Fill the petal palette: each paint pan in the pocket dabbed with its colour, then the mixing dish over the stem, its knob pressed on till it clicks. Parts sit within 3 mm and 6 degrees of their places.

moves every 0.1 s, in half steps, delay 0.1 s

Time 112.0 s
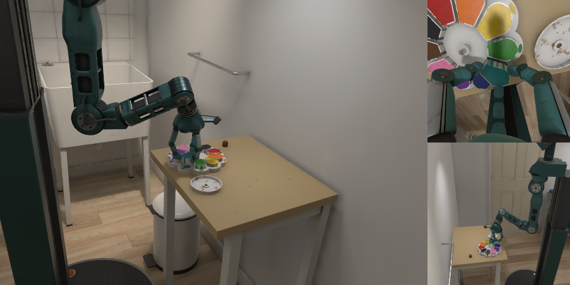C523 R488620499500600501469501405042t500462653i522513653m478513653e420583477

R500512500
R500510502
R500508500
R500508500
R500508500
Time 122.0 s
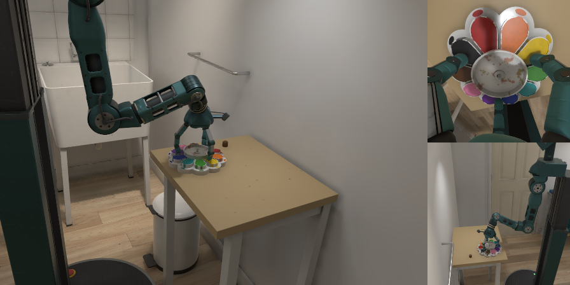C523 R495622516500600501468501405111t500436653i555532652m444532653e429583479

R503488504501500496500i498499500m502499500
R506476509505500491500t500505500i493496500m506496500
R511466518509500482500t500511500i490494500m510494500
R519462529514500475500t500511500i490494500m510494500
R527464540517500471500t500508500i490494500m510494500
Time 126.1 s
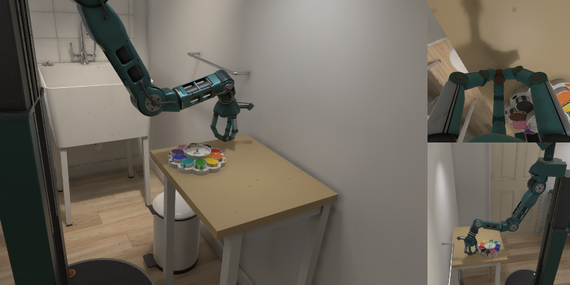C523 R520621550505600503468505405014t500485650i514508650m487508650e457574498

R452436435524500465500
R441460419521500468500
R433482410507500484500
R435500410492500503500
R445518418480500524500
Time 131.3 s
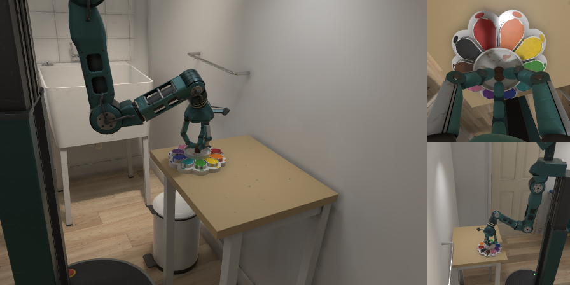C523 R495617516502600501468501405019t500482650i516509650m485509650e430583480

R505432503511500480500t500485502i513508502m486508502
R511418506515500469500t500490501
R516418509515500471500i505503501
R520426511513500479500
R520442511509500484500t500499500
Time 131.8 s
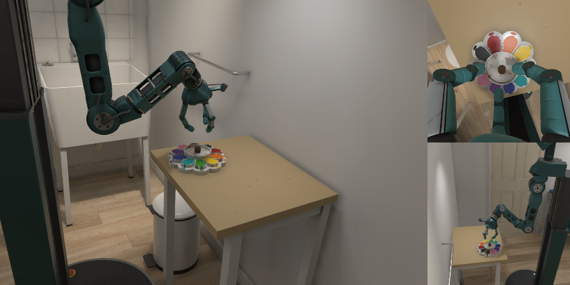C523 R498598517521597511470517406053t500465652i530517652m470517652e429583479

R516460507506500489500
R509480505503500493500
hold
R500498500
hold
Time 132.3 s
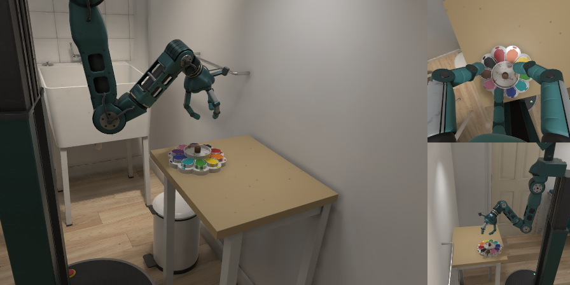C523 R502589519530594516472525407055t500464652i531518652m469518652e432583480

hold
hold
hold
hold
hold
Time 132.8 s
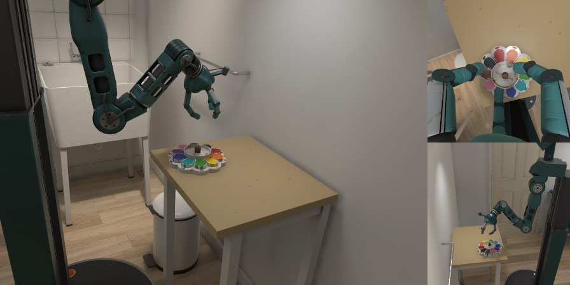C523 R502589519530594516472525407055t500464652i531518652m469518652e433583480

hold
hold
hold
hold
hold
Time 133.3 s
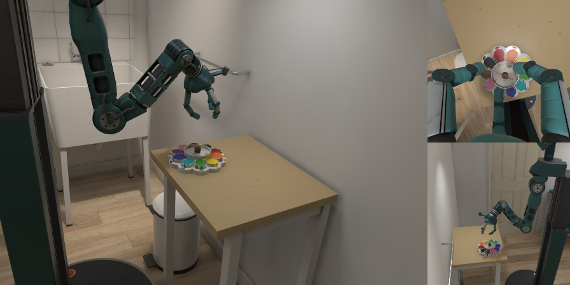C523 R502589519530594516472525407055t500464652i531518652m469518652e433583480

done
